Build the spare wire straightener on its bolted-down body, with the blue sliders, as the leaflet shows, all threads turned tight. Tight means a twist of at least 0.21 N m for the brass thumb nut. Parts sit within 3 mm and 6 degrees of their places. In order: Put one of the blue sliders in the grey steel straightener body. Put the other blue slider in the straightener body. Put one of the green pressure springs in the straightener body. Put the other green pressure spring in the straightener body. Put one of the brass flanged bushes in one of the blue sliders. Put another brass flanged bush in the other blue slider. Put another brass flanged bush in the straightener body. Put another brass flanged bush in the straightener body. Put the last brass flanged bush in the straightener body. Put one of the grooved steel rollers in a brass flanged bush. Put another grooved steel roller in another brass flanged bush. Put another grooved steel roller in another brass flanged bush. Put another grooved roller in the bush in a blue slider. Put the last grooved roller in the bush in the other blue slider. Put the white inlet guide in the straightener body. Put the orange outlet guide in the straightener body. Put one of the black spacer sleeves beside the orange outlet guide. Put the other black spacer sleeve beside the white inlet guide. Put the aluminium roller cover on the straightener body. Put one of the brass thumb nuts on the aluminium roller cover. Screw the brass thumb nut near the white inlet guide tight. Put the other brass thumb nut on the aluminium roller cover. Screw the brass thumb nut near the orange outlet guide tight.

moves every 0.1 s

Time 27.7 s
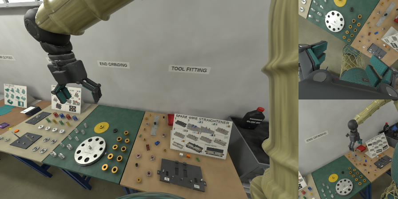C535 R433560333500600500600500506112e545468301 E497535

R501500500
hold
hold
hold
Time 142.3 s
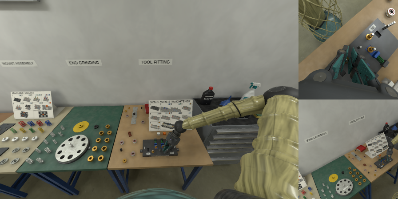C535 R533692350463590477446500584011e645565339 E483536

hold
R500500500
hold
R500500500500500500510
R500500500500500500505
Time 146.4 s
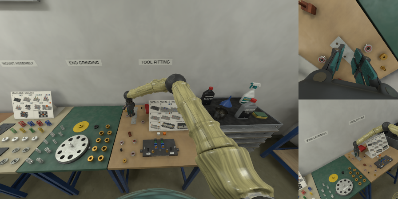C535 R452683439499600500446500584030e538566378 E483536

B508500500
B520500500
B531500500
B540500500
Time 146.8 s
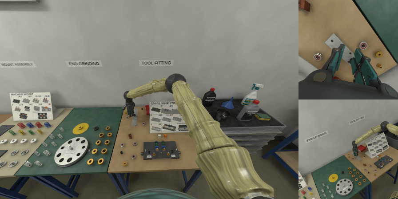C535 R452683440499600501446499584030e537566381 E483536

B545500499
B546500499
R500498498 B544500500
B537500500
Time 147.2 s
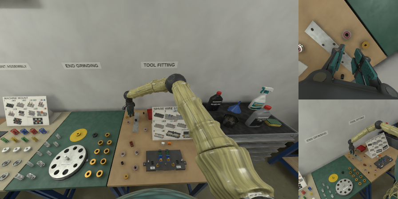C535 R452683439499600500446500584030e538565378 E483536

B526500500
B513500500
hold
hold
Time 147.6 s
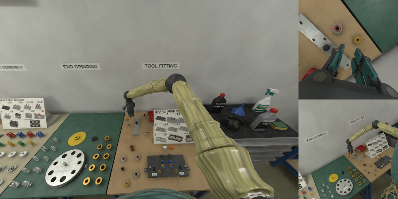C535 R452684438499600500446500584030e538565377 E483536

hold
hold
hold
hold
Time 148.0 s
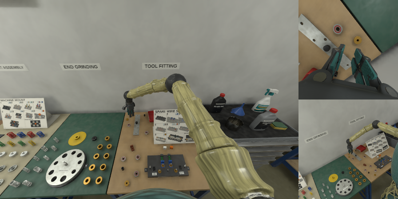C535 R452684438499600500446500584030e538565377 E483536

hold
hold
hold
R499501504501500498500
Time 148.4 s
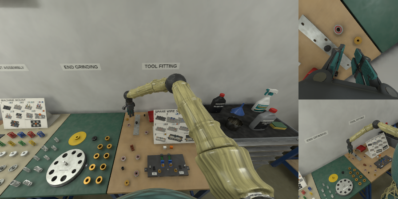C535 R452683439499600500446500584030e538565378 E483536

R498501508504500494500
R496503514507500489500
R494505521509500485500
R494506524511500483500
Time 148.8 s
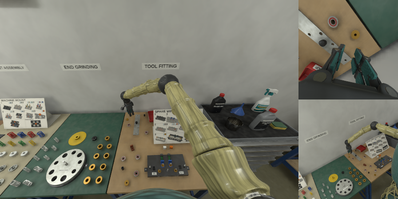C535 R451685445514599509446500584030e525566376 E483536

R495506523511500483500
R496505518509500486500
R497505513507500489500
R498505508505500493500
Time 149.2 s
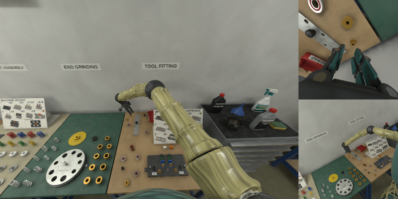C535 R449687454534592521446500584030e507573372 E483536

R498505504
R500504502
R501504499
hold
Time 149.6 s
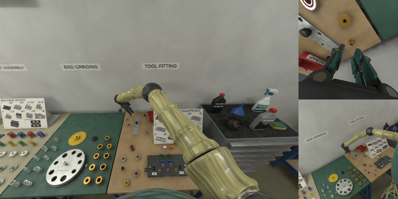C535 R449689454536591523447500585030e504576371 E483536

R500501499
R500501500
R500501500
hold
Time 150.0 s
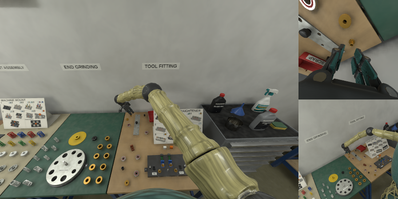C535 R449690454536591523446500584030e504576371 E483536

hold
R500502501e502505501
R500506502
R501510503
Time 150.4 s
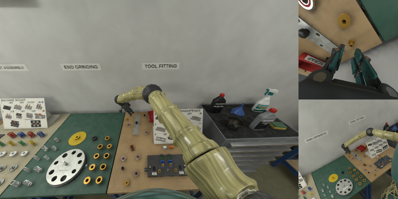C535 R449692455536591523446500584030e505578371 E483536

R501512504
R501513502
R500511500
R500507500
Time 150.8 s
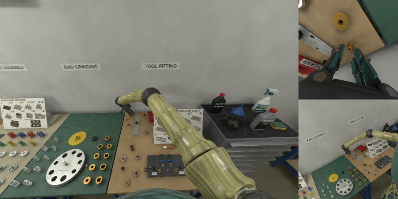C535 R449697456536591523446500584030e503583370 E483536

R500505499
hold
hold
R500500500500500499469
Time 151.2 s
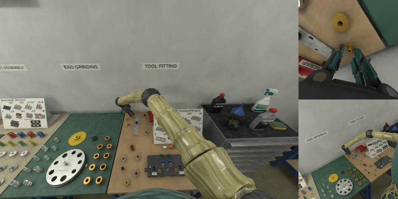C535 R449698456536591523446500584030e503584370 E483536

hold
R500500500500500500500
hold
hold
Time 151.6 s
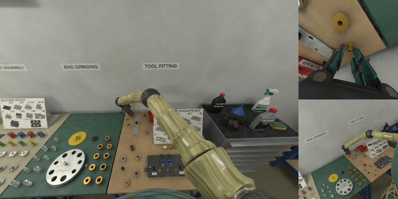C535 R449698456536590523446500584018e503584370 E483536

hold
hold
hold
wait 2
R500495500
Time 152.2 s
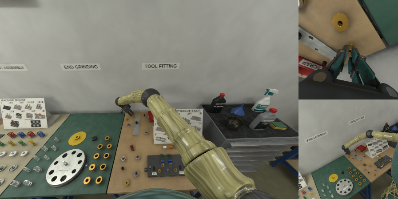C535 R449698456536590523446500584012e503584370 E483536

R500489499
R501481497500501500500
R503476494500502500500
R508479487500504500500e515473504
